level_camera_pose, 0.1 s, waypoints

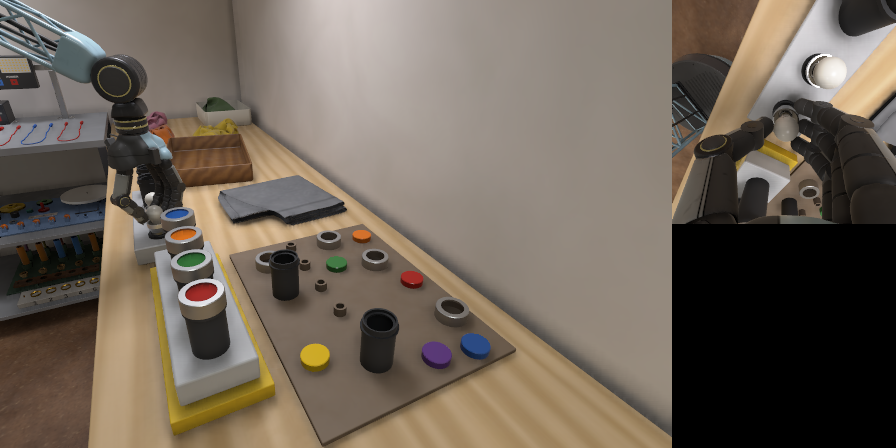R -405 371 762, 1 100 0, 54 -1 84, 31, tips 0 -26 175, 30 22 178, 0 28 179, -30 22 178. Camera 1279, 1 46 89, 100 -2 0
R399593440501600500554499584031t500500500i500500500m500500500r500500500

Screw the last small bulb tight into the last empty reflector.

R399593440500600500553500585033t500499500i500501500m500501500
